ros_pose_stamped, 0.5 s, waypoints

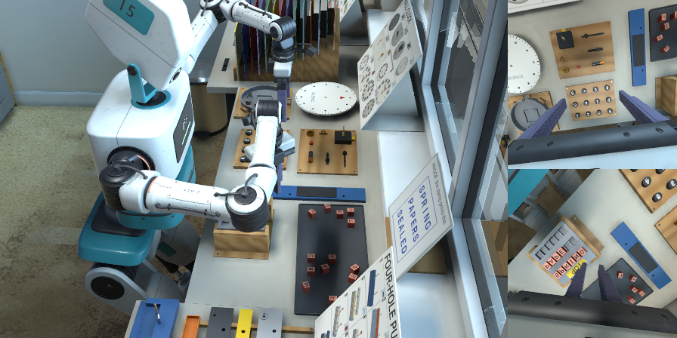R 368 -14 881, -1 0 -100, 78 63 -1, 28. L 380 320 946, 0 0 -100, 0 -100 0, 128. Base. Camera 518 -1254 1958, -12 77 -62, 99 12 -5
right_pose: {position: {x: 0.3685, y: -0.0136, z: 0.8807}, orientation: {x: -0.431, y: -0.902, z: 0.003, w: 0.002}}
right_gripper: {position: 0.0279}
left_pose: {position: {x: 0.3801, y: 0.3196, z: 0.9464}, orientation: {x: -1.000, y: 0.000, z: 0.000, w: 0.000}}
left_gripper: {position: 0.1280}
base: {forward: 0.0000, left: 0.0000, turn_left: 0.000}

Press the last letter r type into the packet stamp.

right_pose: {position: {x: 0.4846, y: 0.0293, z: 0.8477}, orientation: {x: 0.003, y: -1.000, z: 0.001, w: -0.003}}
left_pose: {position: {x: 0.3800, y: 0.3195, z: 0.9464}, orientation: {x: -1.000, y: 0.000, z: 0.000, w: 0.000}}
